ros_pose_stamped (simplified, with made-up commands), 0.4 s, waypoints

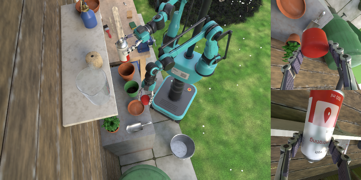R 562 -250 703, 92 -37 -12, 37 93 0, 64. L 628 -68 326, 47 7 -88, -15 99 0, 63. Camera 1023 189 1422, -35 -29 -89, -54 84 -6
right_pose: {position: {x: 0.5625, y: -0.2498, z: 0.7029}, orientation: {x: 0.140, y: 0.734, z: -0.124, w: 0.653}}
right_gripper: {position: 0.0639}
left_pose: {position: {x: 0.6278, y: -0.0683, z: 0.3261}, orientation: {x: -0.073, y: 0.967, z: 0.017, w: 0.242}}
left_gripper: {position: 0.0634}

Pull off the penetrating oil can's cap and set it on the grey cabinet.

right_pose: {position: {x: 0.5769, y: -0.2478, z: 0.8331}, orientation: {x: 0.165, y: 0.722, z: -0.150, w: 0.655}}
right_gripper: {position: 0.0541}
left_pose: {position: {x: 0.6533, y: -0.0477, z: 0.1803}, orientation: {x: -0.264, y: 0.934, z: 0.066, w: 0.232}}
left_gripper: {position: 0.0541}
